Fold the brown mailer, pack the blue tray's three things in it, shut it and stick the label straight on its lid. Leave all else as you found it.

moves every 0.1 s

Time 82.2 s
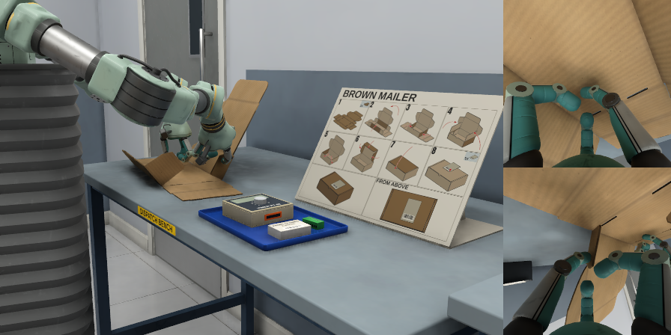C512 R480566593513572568440451563011t500499647i517510609m483510608e452517486 L444581640503600501404503472011t500496643i516491608m484490608e380522673

R486488550482513491500
R496496553483513490500t500502499
R503505553485512490500
R508515549488510489500t500502499
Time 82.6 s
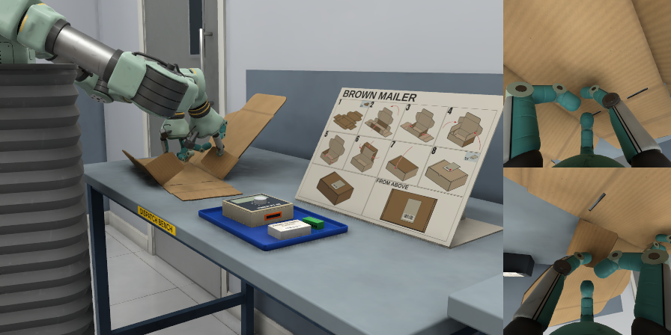C512 R478565608529581551445470578010t500500647i517510609m483510608e455516508 L444581640503600501404503472011t500496643i516491608m484490608e380522673

R509520542491508489500
R505506519494505491500
R500486494497503495500
R499466471500501500500
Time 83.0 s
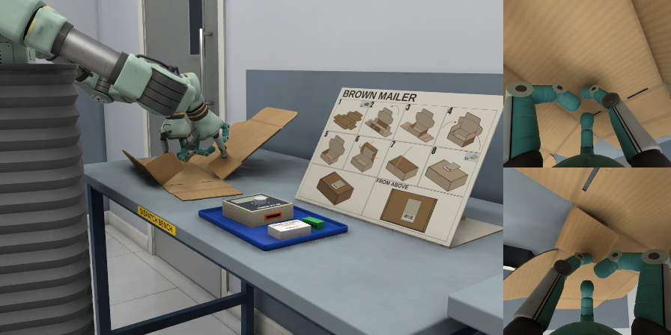C512 R480567616540581542448482584011t500501646i517510609m483510608e453517521 L444581640503600500404503472011t500496643i516491608m484490608e380522673

R499456459501499504500
R495454454499500509500t500499500
R488457453496501513500
R479468450493503519500 L492516498
